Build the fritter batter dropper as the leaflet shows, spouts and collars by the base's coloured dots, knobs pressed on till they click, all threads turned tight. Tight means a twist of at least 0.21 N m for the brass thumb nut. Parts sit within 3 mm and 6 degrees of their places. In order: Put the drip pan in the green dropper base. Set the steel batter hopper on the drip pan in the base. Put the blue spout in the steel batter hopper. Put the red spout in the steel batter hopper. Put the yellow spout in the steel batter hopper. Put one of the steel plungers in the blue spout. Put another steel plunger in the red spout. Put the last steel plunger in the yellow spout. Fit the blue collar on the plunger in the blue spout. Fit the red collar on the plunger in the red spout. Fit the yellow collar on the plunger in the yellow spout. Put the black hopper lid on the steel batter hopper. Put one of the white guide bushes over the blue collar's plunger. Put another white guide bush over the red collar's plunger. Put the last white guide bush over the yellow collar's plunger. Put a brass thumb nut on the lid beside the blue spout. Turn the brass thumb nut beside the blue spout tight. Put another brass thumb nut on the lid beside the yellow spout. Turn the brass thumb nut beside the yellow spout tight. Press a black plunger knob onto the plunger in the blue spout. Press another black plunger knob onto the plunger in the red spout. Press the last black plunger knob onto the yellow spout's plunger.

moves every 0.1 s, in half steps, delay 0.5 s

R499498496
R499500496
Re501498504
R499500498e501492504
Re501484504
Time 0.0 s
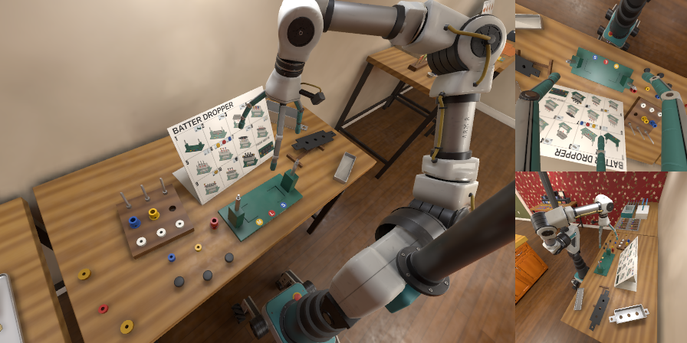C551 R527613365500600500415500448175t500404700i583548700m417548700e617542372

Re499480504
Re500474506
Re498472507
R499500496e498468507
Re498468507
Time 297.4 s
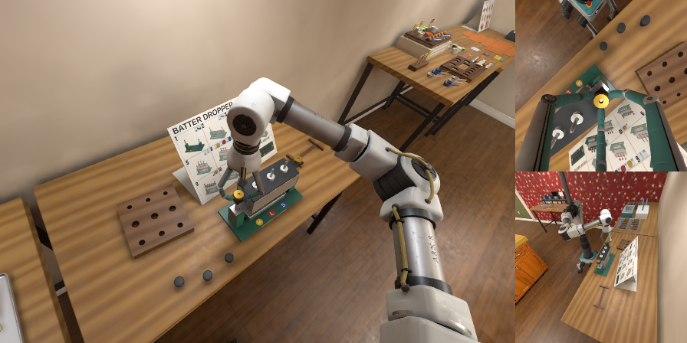C551 R508646339499600500415500552031t500478700i520512699m481511700e594591319

R499496496500614500500t500512496i485493495m515490494e504496499
R499496496500628500500t500512496
R499496496500632500500i486493495m515490494
R499496498500634500500t500513496m515489494
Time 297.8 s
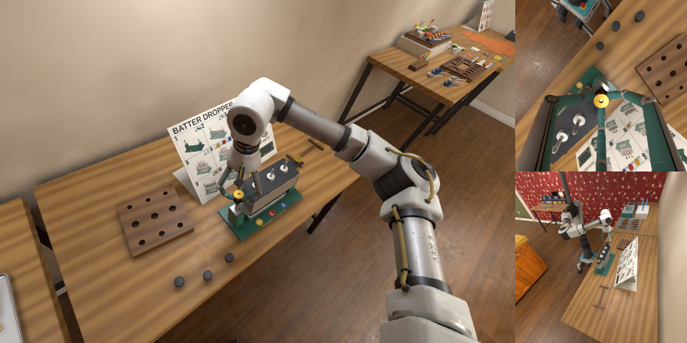C551 R508646340499600500422500562026t500480700i518510700m484510700e594591319

R499496498500636500500i484492495m517489494
R499496498500636500500
R499496498500636500500e506496498
R499496498500634500500i485492494m517489493
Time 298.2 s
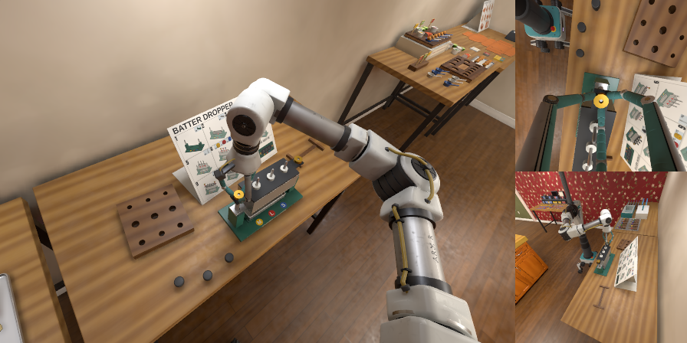C551 R508646340500600500475500597024t500481699i516509699m485509699e594590319

R499496498500634500500
R501496498501634502500
R501496498500636500500
R501496498500636500500
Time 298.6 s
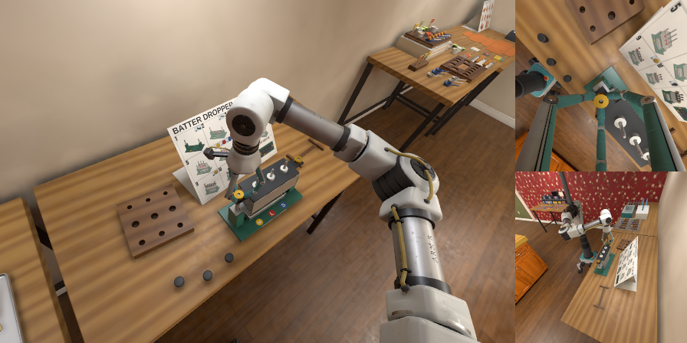C551 R508646339500600500556500583024t500482699i516509699m484509699e593591319

R499496498500636500500e504498499
R499496498500634500500
R501496498500634500500
R501496498500636500500
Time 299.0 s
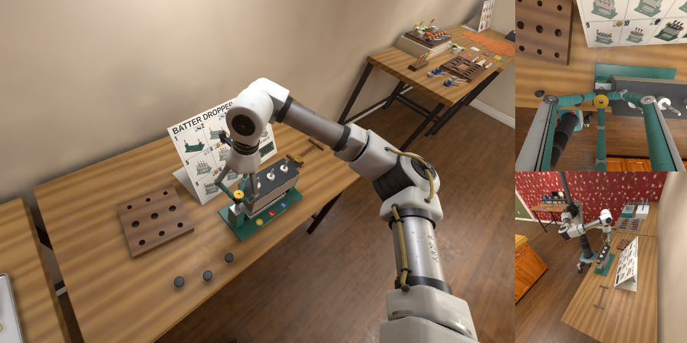C551 R508647339500600500599500513024t500482699i516510699m484509699e594590319

R501496498500636500500
R501496498500636500500
R501496498500634500500e504496499
R501496498500634500500
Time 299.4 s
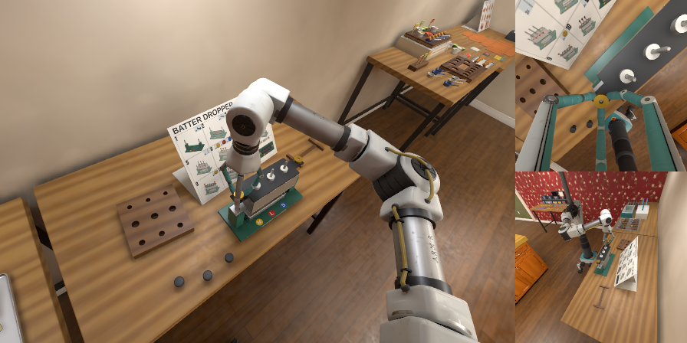C551 R508647339500600500575500433024t500482699i516510699m484509699e594590319

R501496496500634500500
R501496496500636500500i484490494m517487493
R501496496500636500500
R499496496500634500500
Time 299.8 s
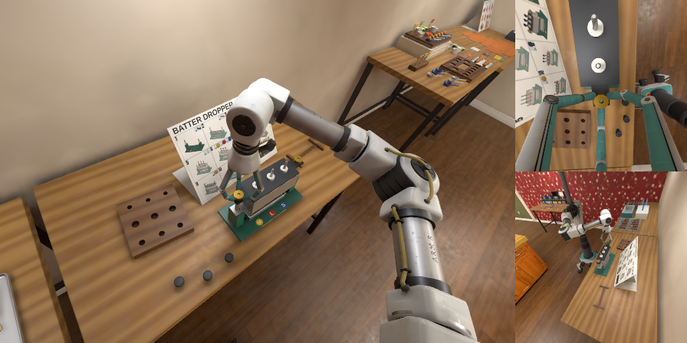C551 R508647340500600500499500400024t500482699i516510699m484509699e594591319

R499496496500626500500e504496499
R501496498500588500500
R501496498500544500500
hold
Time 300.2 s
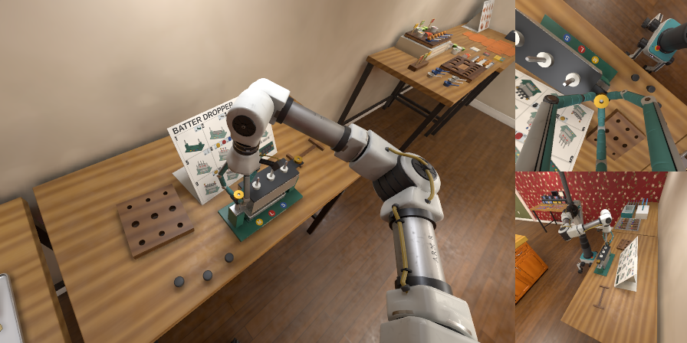C551 R508647340500600500424500435024t500482699i516510699m485510699e594591319

hold
hold
R499496496500496500500t500509497i487494496m512491495
R499496496500490500500t500503499i496498499m504497499
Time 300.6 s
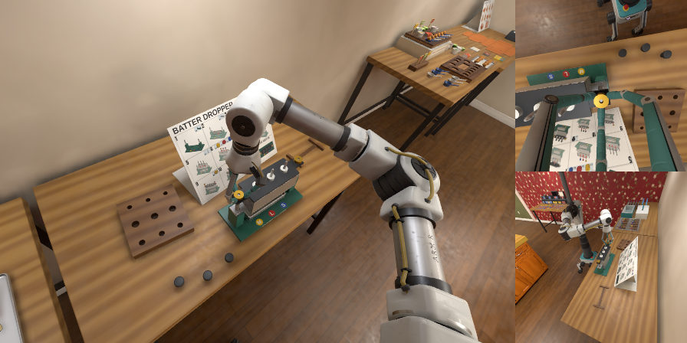C551 R508647340500600500400500505024t500482699i517509699m485509699e594590319

R499496496500476500500t500499500i501500500m499500500
R499496496500458500500t500499500i501500500m499501500
R499496496500422500500t500499500i502500500m499501500
R499498496500390500500t500498500i502501500m499502500
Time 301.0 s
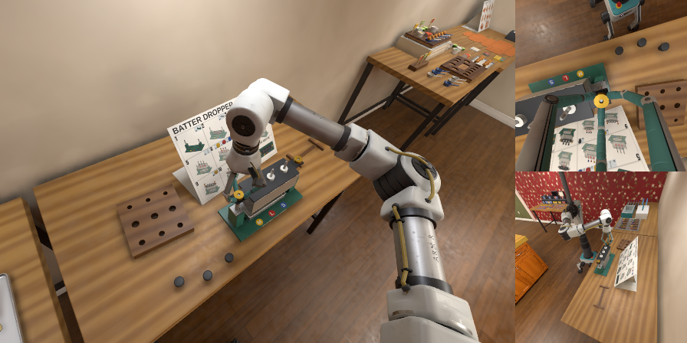C551 R508647340500600500401500510024t500482699i517509699m485509699e594590319

R499498496502370499500t500495500i505503500m495504500
R499498496502362499500t500495500m495503500
R501496496502360499500
R501496498500360500500e506496498
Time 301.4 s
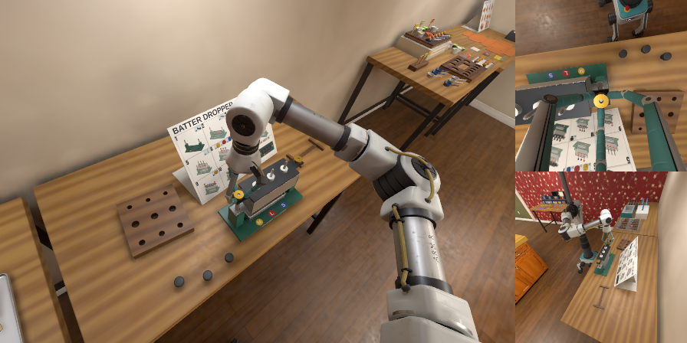C551 R508647340500600500400500491028t500480699i518510699m483510700e594590319

R501498498500360500500
R499498498500360500500
R499498496502360499500
R499498496502360499500
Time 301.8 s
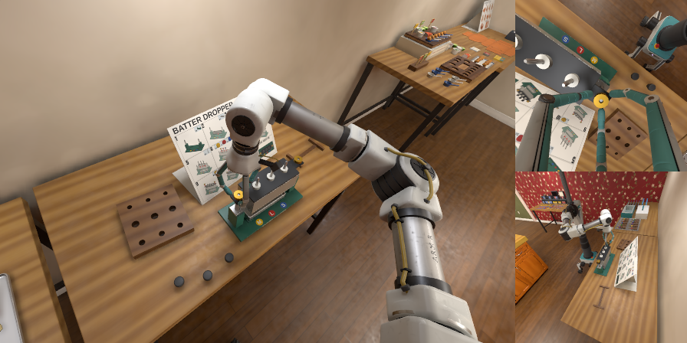C551 R508647339500600500437500422039t500474699i523513699m478513700e593591319

R499496496502360499500
R501496496500360500500
R501496496500362500500e506496498
R501498498500362500500
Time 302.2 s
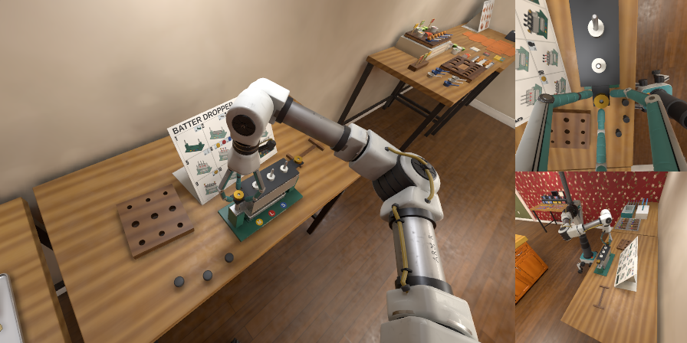C551 R508647340500600500521500402040t500474699i523513699m477513700e594590319

R499496498502360499500
R499498496500360500500
R499498496500360500500
R501498496500360500500
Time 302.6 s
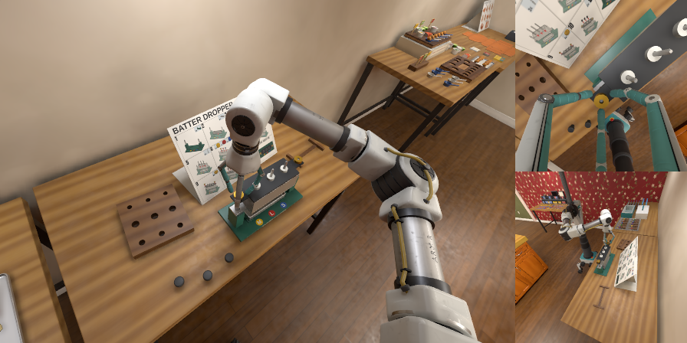C551 R508647339500600500589500454040t500474699i523513699m477513700e593591319

R501496498502360499500e506496498
R501496498502360499500
R499496496500360500500
R499498496500360500500
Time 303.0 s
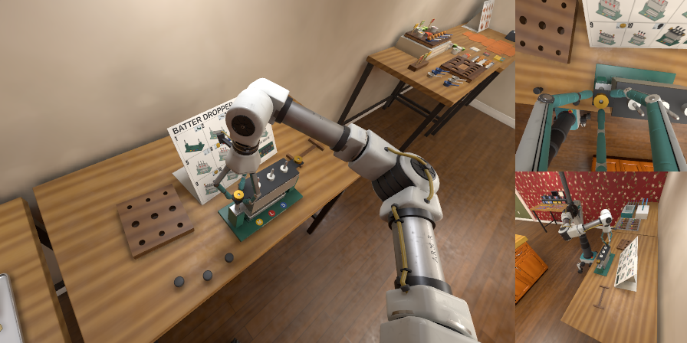C551 R508647339500600500592500539040t500474699i523513699m477513700e593591319

R499498496500362500500
R501498498500370500500
R501496496500410500500
R499496498500454500500
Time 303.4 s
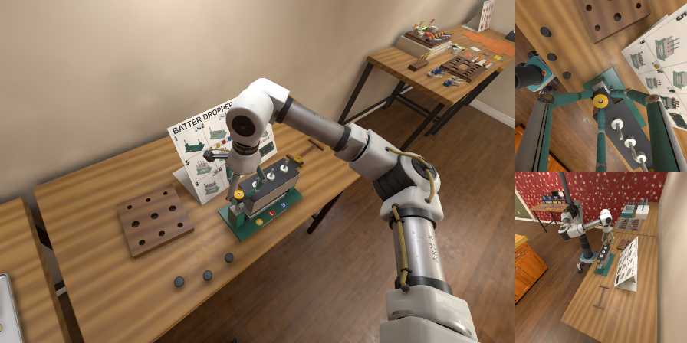C551 R508647340500600500528500596040t500474699i523513699m477513700e594590319

hold
hold
hold
Rt500502500i498499500m503498499
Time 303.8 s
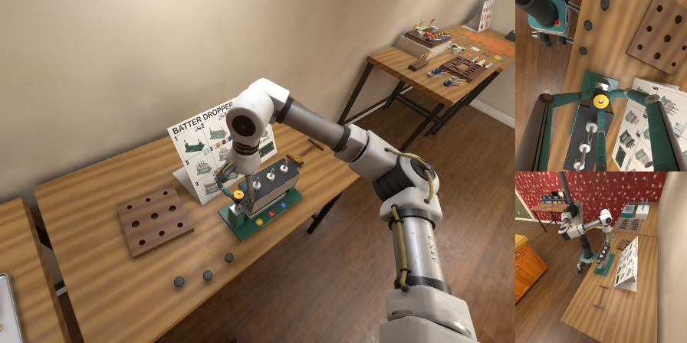C551 R508647340500600500448500585040t500474699i523513699m477513700e594591319

Rt500504500i493496500m505497499
Ri496498500m504497500
Rt500504500i496498500m503498500
Rt500504500i497498500m503498500
Rt500504500m503498500
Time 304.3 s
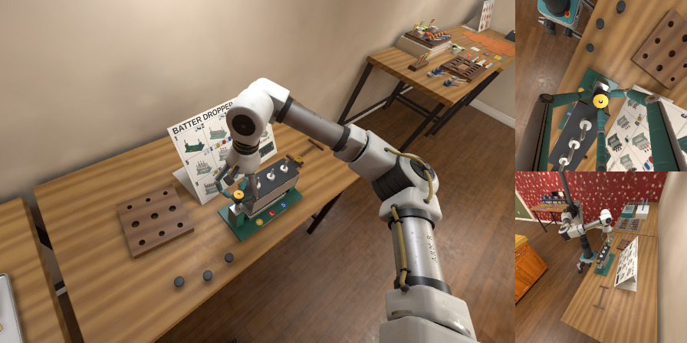C551 R508647340500600500438500578040t500474699i523513699m477513700e593591319

Rt500506498i492495497m508495497
Rt500519493i476486490m524486490
Rt500531487i462478480m539478480
Rt500533485i459476477m541477477
R501496496502504499500t500532486
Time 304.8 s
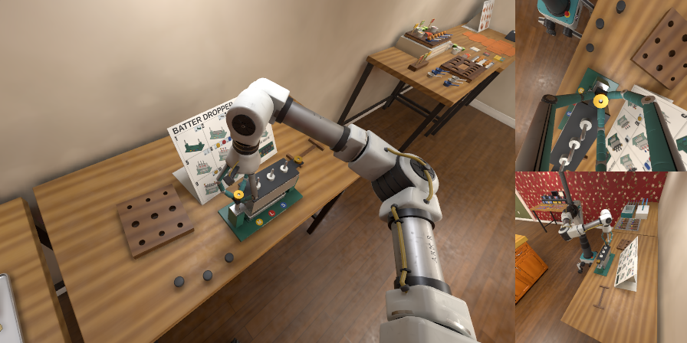C551 R508647340500600500438500578027t500479700i517510700m483510699e593591319

R499496496502516499500m541477478
R499496498500534500500t500531487
R499496498500566500500e504494499
R499496496500592500500
R499494496500610500500m538475478
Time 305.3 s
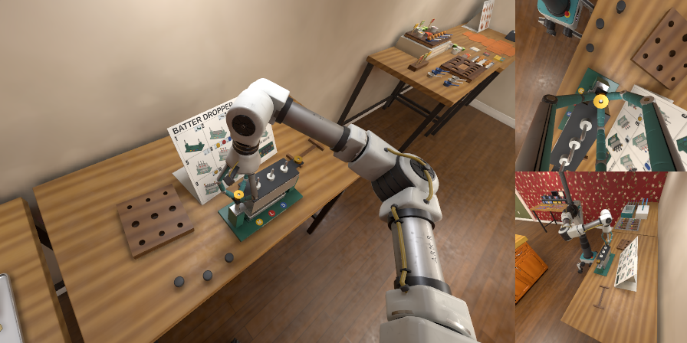C551 R508647340500600500438500579022t500482698i515509698m485509698e594591319

R499496496500614500500
R499496496500616500500
R499496496501618502500i458479477m538475478
R499496496501618502500
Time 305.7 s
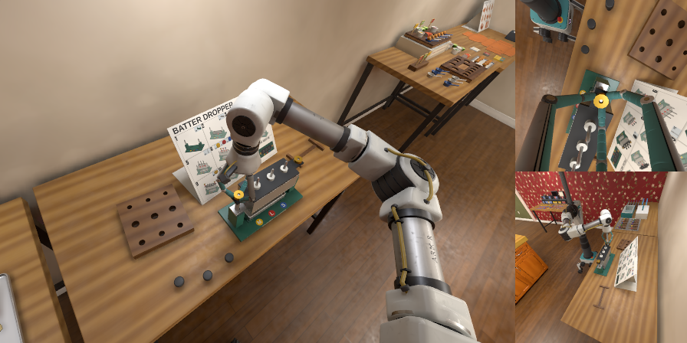C551 R508647340500600500455500590022t500482698i516508698m486510698e594591319

R499494498501618502500e504494499
R499494498498616501500
R499494498498616501500
R499494498500616500500
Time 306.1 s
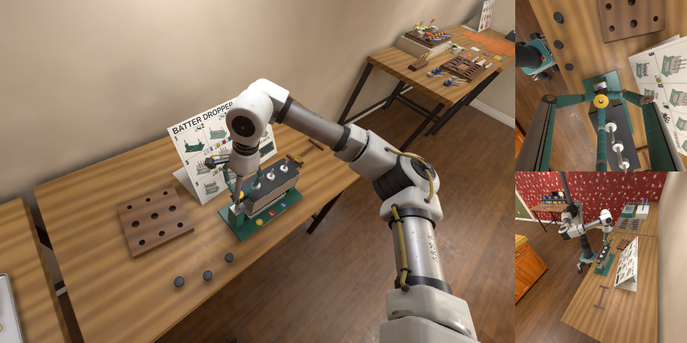C551 R508647340500600500524500597022t500482698i516508698m486510698e594591319

R499494498500618500500
R499494496500618500500
R499494498501610502500
R499494498501576502500
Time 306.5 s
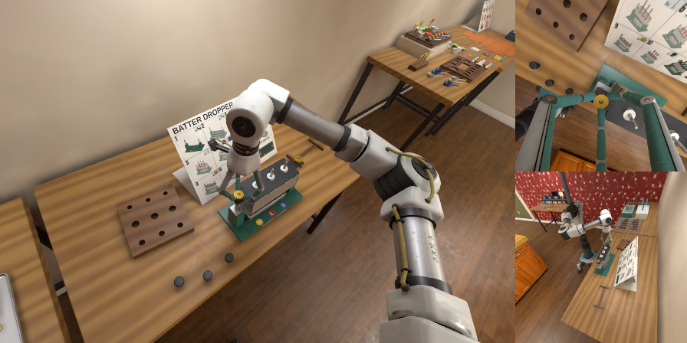C551 R508647339500600500583500555022t500482697i515509698m485509698e594590319

Rt500530488i459477477m540475477
R499494498500512500500
hold
hold
